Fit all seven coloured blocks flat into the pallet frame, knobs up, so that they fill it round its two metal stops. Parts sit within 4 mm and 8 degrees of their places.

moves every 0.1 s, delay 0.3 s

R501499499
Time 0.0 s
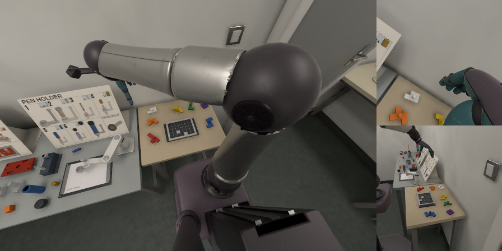C558 R437594351500600500480500598096t515488623i521606624m504606625r487607622l472604602e519525278

hold
Ri501500500r500489501l500498501
Ri502500500m501500500r500458494l502476507
Rm502500500r502437467l506446496
Rm502500500r503449447l507439468
Ri501500500r502476456l505461455
Rr501496479l501489465
Rl500501483
Rt500501500i500499500m500499500r500501495
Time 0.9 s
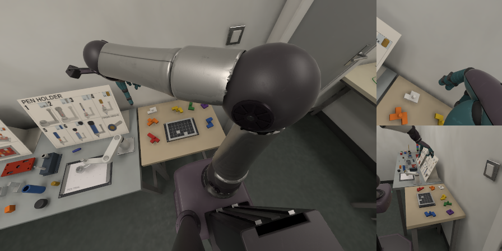C558 R436594351500600500480500598096t515488623i523606624m506606625r489543591l477550598e519525278

R502504501500499500500t500512501i500485501m500488500r500501496l501500497
R502510503500497500500i500485501
R502522507500495500500t500514501i500487500m500488500
R501534511500492500500t500512500i500489500m500488500
R501548515500489500500t500513500i500488500m500488500
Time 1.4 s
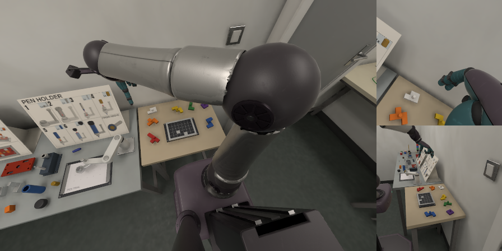C558 R436594351500600500480500598096t515491624i524601625m506603625r490540567l479539560e519525278

R501559517500486501500t500513500i500488500m500488500
R501567518500484501500t500512500i500488500m500488500
R501570518500483501500t500510500i500488500m500488500
R501572516500483501500t500509500i500495500m500488500
R501573515501483501500t500508500i500495500m500495500
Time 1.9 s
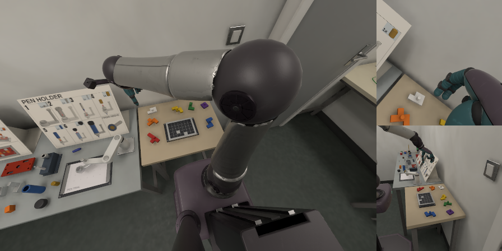C558 R436608355501600500468501595054t515512624i524579625m506583625r490540566l479539560e516526282

R501573513501483501500t500503500m500495500
R501573512501483501500i500499500m500499500
R501568509500484500500t500505499i500497499m500495499r500500499l500500499
R502561507500485500500t500501500i500499500m500499500
R502547504500489500500t500506499i500497499m500497499r500500499
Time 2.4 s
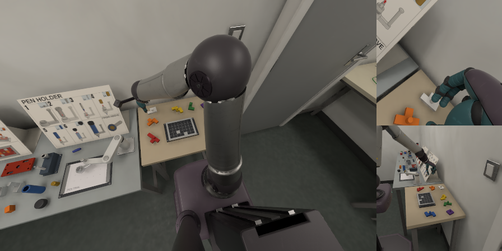C558 R436637362500600500448500585028t515525625i524568626m506569626r490540566l479539560e508531296

R502534502500492501500t500499500i500501500m500501500r500500501
R501520501500495501500l500500501
hold
hold
Rr500500499
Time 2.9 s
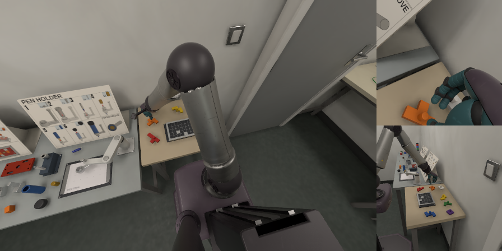C558 R437660365501600500433501574021t515529624i524565625m506565625r490540566l479539559e498539308

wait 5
R502498499
hold
hold
hold
R501500499
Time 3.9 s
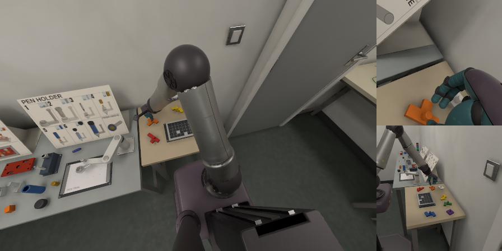C558 R437662365500600500431500572025t515527624i524567625m506567625r490540566l479539560e497541310

R501504499t500502500m500499500l500500499
R502509499t501506499i500498500m500497499r500500498l500500498
R502515499t500504500i500496500m500496500r500500501l501500500
R502518499t500503500m500496500r500500501
R501517499t499502501i500496501m500497501l500500501
R501514499i500496500m500496500
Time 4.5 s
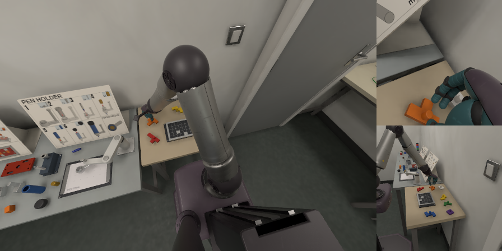C558 R437663365500600500431500572022t515529624i524566625m506566625r490540565l478539559e495541309

R501508499501500500500t500503500i500495500m500496500
Rt500505500i500494500m500495500
Rt500505500i500495500m500496500
Rt500502500i500498500m500495500
Rt500503499i499498499m500499499
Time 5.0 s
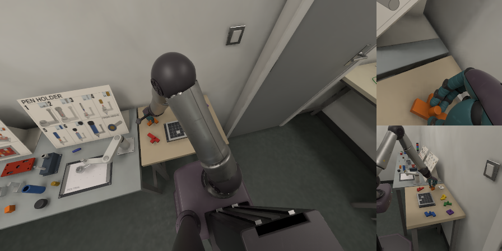C558 R437670365500600500431500572012t515533624i524560625m506559625r490540566l478539560e489544309

Rt501508497i499495498m500497498r500500498l501500498
Rt501512496i499494498m500496498r500500497
Rt501509497i499495498m500497498l501500497
R501494500t501509497i499494498m500496498r500500497
R501484500r500500497l501500497
R503473499500503501500t501510497r500500497
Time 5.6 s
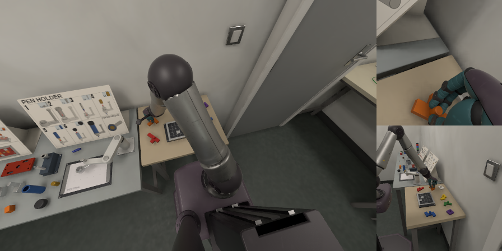C558 R437670365500600500431500572006t515536624i524557626m506557625r490540564l479539558e487545308

R508465498500508501500m500495498r500500497l500500498
R515466495500516500500r500500497l500500498
R523472494500524500500l500500498
R529480492501531500500r500501498l500501498
R534487492501538500500t501511497i498494498e468498437
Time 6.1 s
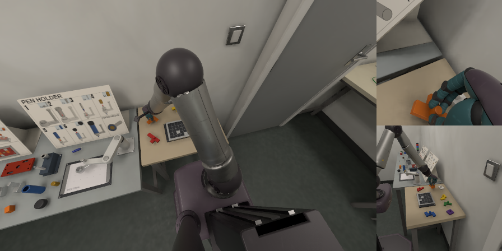C558 R438662365499600500434499575005t515536624i524556625m506556625r490540560l479539554e493541307

R539491491501543500500t501512496i498493498m499495498l500501499e466504438
R543494491502549500500r499501499l500501499e469508445
R547496491502553500500i498492497e472511453
R550498490502556500500t502511496r499501499l500501499
R551498490502558500500
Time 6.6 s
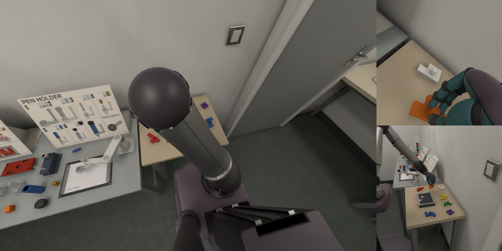C558 R450656362500600500475500597005t515537624i524557626m506556625r491540558l479540552e485537286

R552499489501558499500
R552499489500558499500r500502499
R552500488500558499500
R551500488500558499500
R547502489499553499500
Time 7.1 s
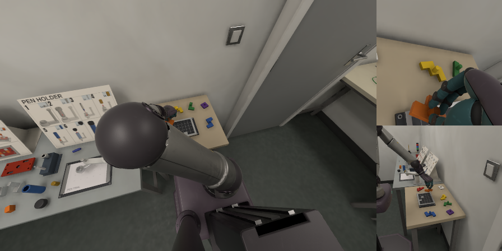C558 R469655358500600502549498587004t515536624i524556626m505555625r490542556l478542551e476541272

R541504491499546499500
R532507493499535500500
R523509495500525500500
R514512497500515500500
R508516498
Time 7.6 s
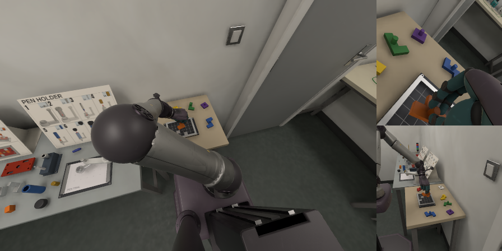C558 R488656354502600501594498533004t515536624i524556625m505555625r490543556l478542551e471546275

R504516499
R502514499
R501509499
R501505499
hold
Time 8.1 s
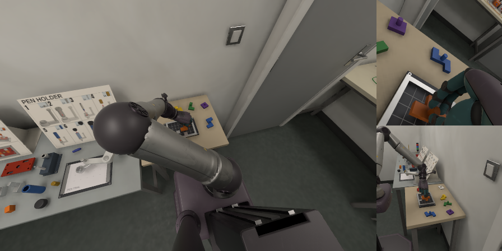C558 R492661353502600501599498516004t515536624i524556625m505555625r490543556l478542551e467550280

hold
hold
R499499499500503498500
R497499499500505496500
R496502499500505496500
R497504499
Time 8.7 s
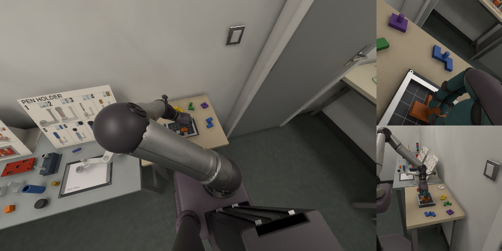C558 R492663353502600501599498516004t515536624i524556625m505555625r490543556l478542551e465551281

R500506498
R500506499
R501506499
R500505499
hold
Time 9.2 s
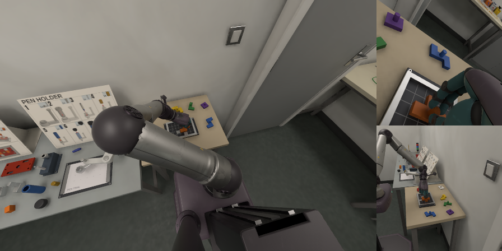C558 R491665353506600500599494511004t515536624i524556625m505555625r490543556l478542551e463555282

R501502499
hold
hold
R501500499t501509498i498494498m500497499
Rt500503499i499498499m500499499
R501499499t500499500i500501500m500501500
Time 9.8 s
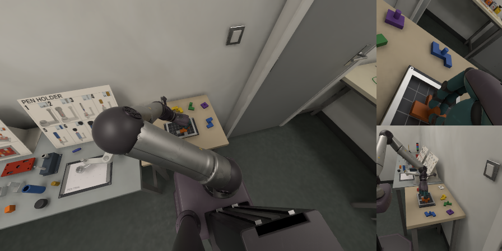C558 R491666353506600500599494511005t515536624i524556626m505556625r490543556l478542551e462556282

R501498499t500497500i500503500m500503500
R501490499t500496500i500504500m500505500
R502482500t500500499i500500499m500501500
R506477505500498501500t500494500i500508500m500507500r500499501l500499501
R511478512500495502500i500507500m500507500r500499502
R520482523500490503500r500498506l501498505
R528487534500486504500m501503501r500499504l501499504
R538492546499481504500t500499500r500499507
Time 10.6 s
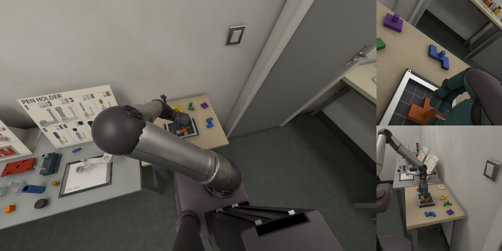C558 R491662353506600500599494512012t515533624i524560625m505560625r490543556l478541551e464553281

R543495554499478504500l501499503
R547498559500476503500r500499504
R549498561501475501500r500500502l500499502
R550499562501474500500l500500502
R549500561501475500500
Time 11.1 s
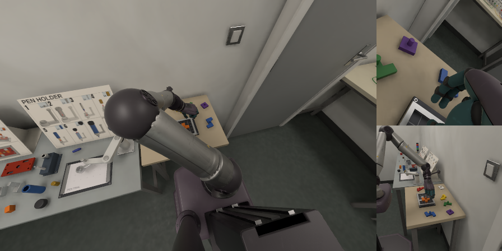C558 R502657367501600500595499531024t515528624i524567625m506567626r490540564l479539556e471548289

R544503556501477500500
R538508547501480500500
R528515535501485500500
R520520524501490500500
R512517513501494500500
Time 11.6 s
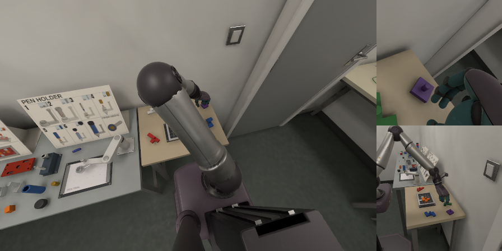C558 R520658390500600499580501560024t515527624i524567625m506567626r490540566l479539559e483547307

R506510506
hold
hold
hold
hold
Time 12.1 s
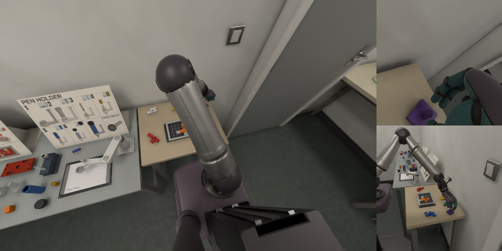C558 R528664400500600500570500571024t515527624i524567625m506567626r490540566l479539559e489551318

R500504499t500502500i499498500m500498499
R500507499t501506499i499496499m500496499r500500498l500501499
R500512499t500501500i500499500m500499500r500499500l500501500
R500514499t500504499i500498499m500497499r500500499l500500499
R501513500t500501501i500497501m500496501r500500501l500500501
R501511500t500502501
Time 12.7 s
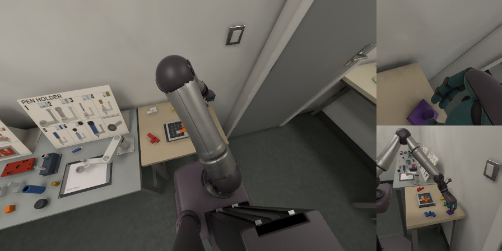C558 R528665400500600500570500572021t515529624i523565625m506565625r490541566l479539559e488551319

Rt500502501i500497501m500496501
Rt500504500i500494500m500494500
Rt500505500i500493500m500494500
Rt500505500i500493500m500494500
Rt500502499i500498499m500498499
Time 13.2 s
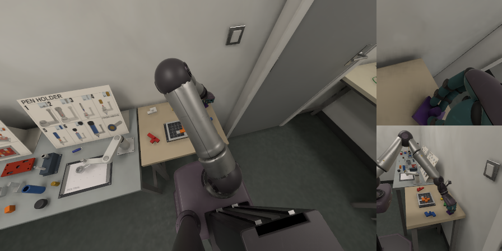C558 R528670400500600500570500572013t515532624i523561626m506560626r490540566l478539559e487555321

Rt501508497i499497498m500497498r500500499l501500499
R501499499t501513495i499495497m499495496r500500497l501500497
R501490499t501514495i499494497
R500480498i498493498m499494497r500500497
R498469492501501500500r500500497l501500498
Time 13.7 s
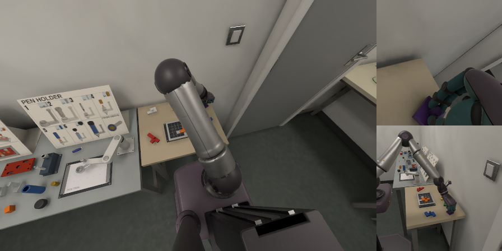C558 R528670400500600500570500572007t515534625i524557626m507556626r490540566l478539559e487555322

R494464484501503500500i498492498l501501498e503476471
R488467472501505499500r500500497l500500498
R482475460500507499500i499491497r500500497l500500498
R475485448500509499500
R471491438500511499500i498492497r500501497l500501498
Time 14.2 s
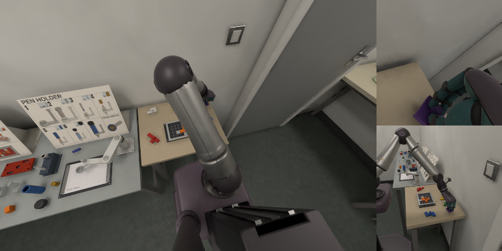C558 R527662398500600501570499571005t515536624i524557626m506555625r490540561l479540555e488550316

R469496432500512499500
R468498429500513500500
R468499429500513500500r500501499l500501499
R469500430500513500500
R472502436500511500500
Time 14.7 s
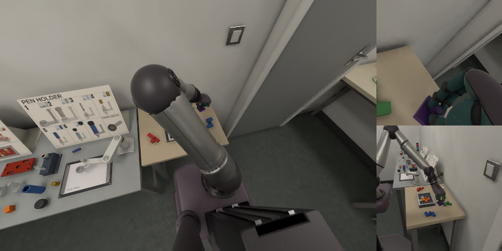C558 R517656379502600501579498562004t515536624i524556626m506555625r490541557l479541552e479544297

R476504445500509500500r499501499e499498459
R482507459499507500500
R488510472499505500500
R493514484
R497517492
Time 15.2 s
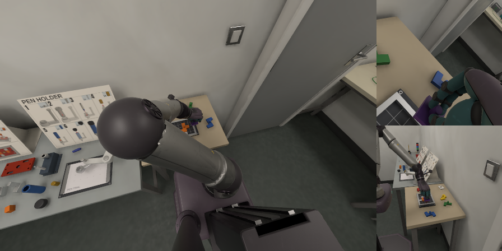C558 R505656353502600502587497549004t515536624i524556626m506555625r490542556l478542551e474543274

R499516497
R501513499
R501508500
hold
hold
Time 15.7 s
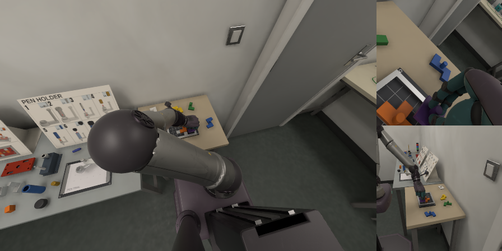C558 R501661346502600501589497545004t515536624i524556626m506555625r490542556l478542551e471545271

R501500500
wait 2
R501501499502502500500i498491496m501496498r500501500
R500502499503504500500
R500504499
R500505500502502501500
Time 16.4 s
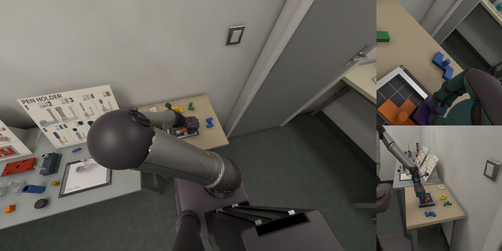C558 R501664346502600501589498545004t515536624i524556626m506555625r490542556l478542551e470546273

R500505500
R500503500
R500502500
R500503500
R500504499
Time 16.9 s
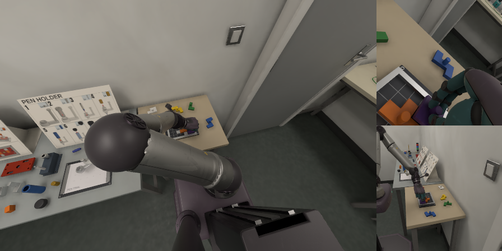C558 R501665346502600504591497542005t515536624i524556625m507555625r490543556l478542551e467548272

R501505499
R501505499
R501505499
R501504499
hold
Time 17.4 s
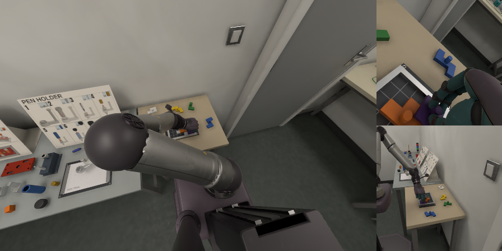C558 R501667346502600504591497541005t515536624i524556625m507555625r490543556l478542551e466549273

hold
Rt502512497m499495499
hold
hold
Rt502509497i498493497m500497498
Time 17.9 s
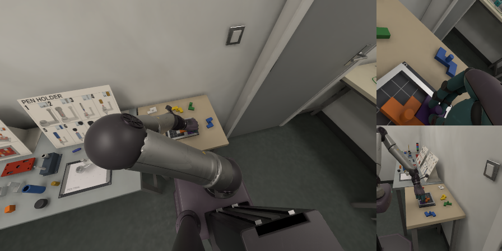C558 R501668346502600504591497542005t515536624i525556625m507556625r490543556l478542551e465550274

R501500499t501503499i499498499m500499499
Rt500499500i500501500m500501500
R501498500t500496500i500503500m500503500
R501491500t500495500i500504500m500505500
R502482500t500499500i500499500m500501500
R508475503499498500500t500494500i500506500m500508500r500499502l500499501
R516474507498495501500i500506500m500507500
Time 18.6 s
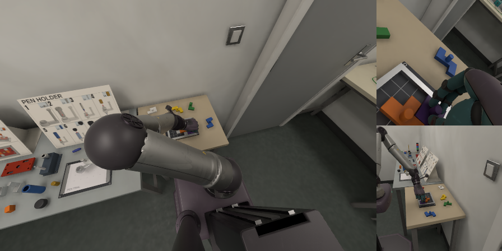C558 R501668346502600504591497542009t515534624i525559625m506557625r490543556l478542551e466550273

R529478514497491501500i499507500m500507500r500498506l501498505
R541484521497487501500r500499504l500500504
R555490527498483501500l500499503
R562495531499480500500r500500502l500500502
R562501530500481500500r500500502
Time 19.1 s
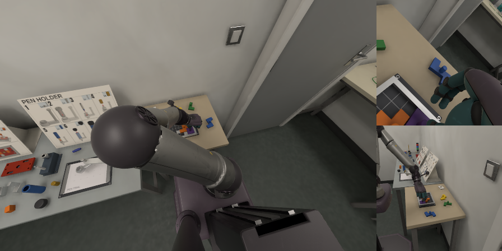C558 R506659349501600502588499547024t515527624i524566626m506566625r490541560l478540555e473544273

R555508527500483500500r500500502l501500502
R542516520501487500500r500500502
R529520513501491500500r500500502
R517517507l500500501
R509510503500497500500r500499501
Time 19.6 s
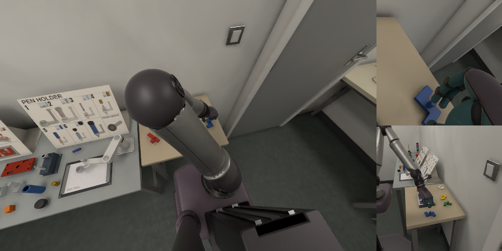C558 R528659360500600499574501567025t515527624i524567626m506567625r490541564l478540558e482539288

hold
hold
hold
hold
R500503499t500502500i500498500m500498500
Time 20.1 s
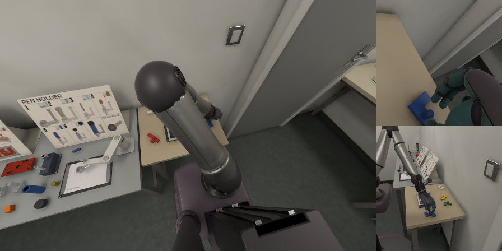C558 R534664363500600500570500572025t515527624i524567626m506567625r490540566l478540559e483542299

R500507500t501506499i500496499m500496499r500501498l501500499
R501512500t500501500i500499500m500499500r500500501l501500501
R501515500t500504499i500497499m500498499r500500499l501500500
R501514499t499502501i500496500m500496500r500500501l500499501
R501510499
R501506499t500502501i500497501m500496501
Rt500504500i500496500m500496500
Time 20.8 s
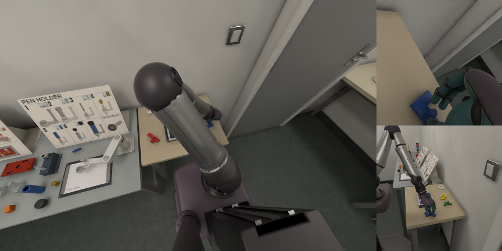C558 R534667363500600500570500572019t515530624i524564625m506564625r490540566l479539559e481545302

Rt500505500i500495500m500495500
Rt500505500i500494500m500495500
Rt500500499i500498500m500495500
Rt500503499i500498499m500499499
R501499499t501508497i499497498m500498498r500500499l500501499
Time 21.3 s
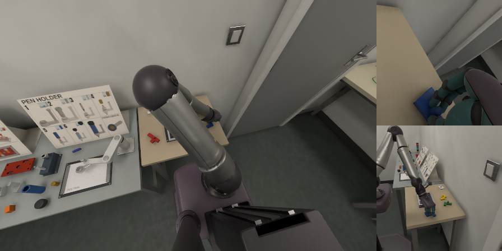C558 R534670363500600500570500572009t515534625i524558626m506558625r490540566l479539560e479548304

R501490499501500500500t501514496i499495498m500497498r500500497l501500498
R500480499t502516495i498493498m500495498l501500497
R493469498501501499500r500500497l501500497
R484464497501502499500t501513496i498492497m500494497r500500497
R469468495501504499500r500500497l501500498e505481453
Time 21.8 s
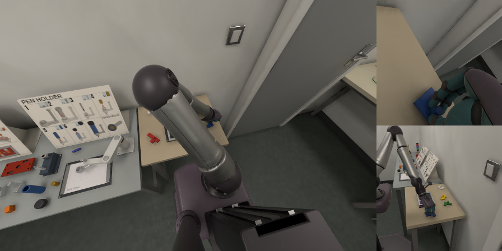C558 R534669363500600500570500572006t515536624i524557625m506556625r490540564l479539558e479547303

R455476493501506499500r500500497l500500498
R441485491501507499500
R430491490500508499500t502513496m499494497r500501497l500500498
R423495489500509500500
R422498488500510500500l500501498
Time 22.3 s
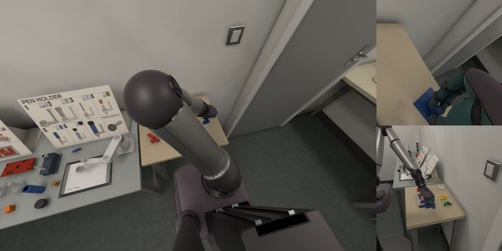C558 R523657362501600501573498568005t515536624i524557625m507556625r490540560l479539554e481540288

R428501488500509500500
R439504490500507500500r499501499
R455507492499505501500
R469510495499503501500r500501499l500501499
R483514497
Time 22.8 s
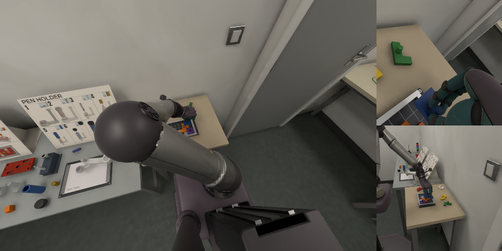C558 R494656358503600502581497559005t515536624i524557625m506556625r490541557l478540552e473543275

R492516499
R499516499500501500500r500501499l500501500
R501513499
R501508499
hold
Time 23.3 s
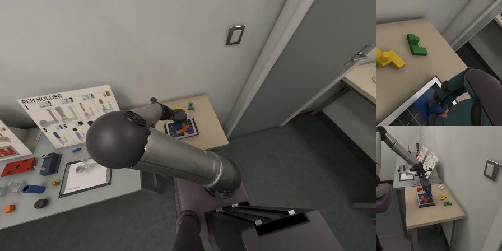C558 R484661357502600501583497556005t515536624i524557625m506556625r490542556l478541551e467549274

hold
R501500500
hold
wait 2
R501500499501499501500
R501502498502499501500
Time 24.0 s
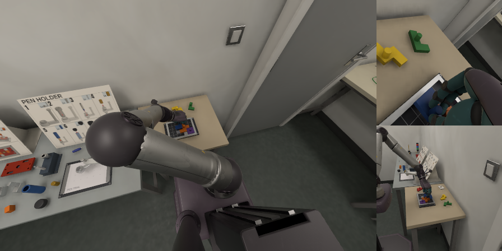C558 R484664357502600501583497555005t515536624i524557625m506556625r490543556l478542551e465551275

R501504498
R501505498
R503504498
R504503498
R504502498
R503503499
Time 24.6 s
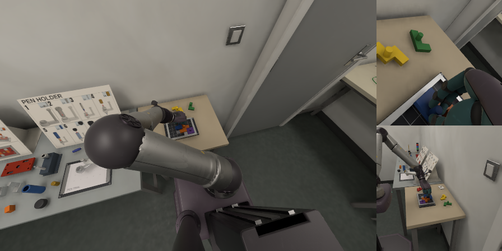C558 R483665357502600503583497556005t515536624i524557625m506556625r490543556l478542551e464552274

R502504499
R501505500
R501505500
R501505500
hold
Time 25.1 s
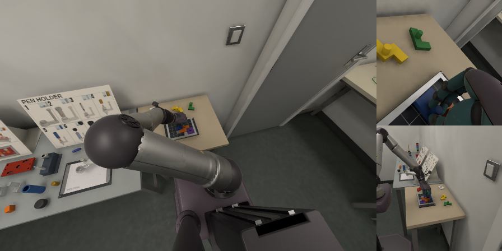C558 R484666356502600503583497556005t515536624i524557625m506556625r490543556l478542551e464552275

hold
R501500499
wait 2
Rt501506498i499496499m500497499
R501499499t500499500i500499500m500499500
Rt500498500i500502500m500502500
R501498499t500496500i500504500m500504500
R501490499t500496500i500505500m500505500
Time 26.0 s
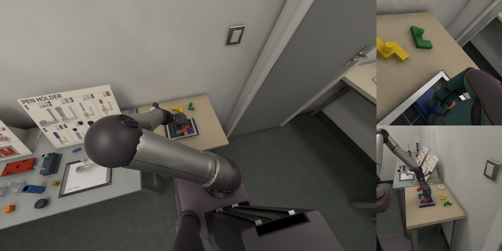C558 R484668356502600503583497556006t515536624i524557626m506556625r490543556l478542551e463554275

R501482501t500501500i500500499m500501500
R500475507499498500500t500495500i500506500m500507500r500500503l501498502
R499474515498496501500r500499504l500499503
R496478529498492501500m500506500r500498507l501498505
R494484541498488501500l500500504
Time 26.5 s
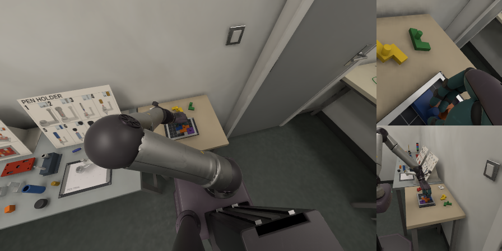C558 R484665356502600503583497556013t515532624i524561625m506560625r490543556l478542551e464552274

R491489555498484501500r500500504l500500502
R490494564499481501500r500500502l500500502
R491501563500482501500r500500502
R492508556501484500500
R494515542501488500500r500500502l500500501
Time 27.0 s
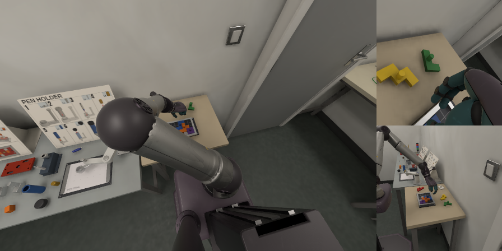C558 R482658370500600500574500567024t515527624i524567626m506566625r490541563l478540557e469548281

R496519528501491500500r500499501
R498517515
Rl501499501
hold
hold
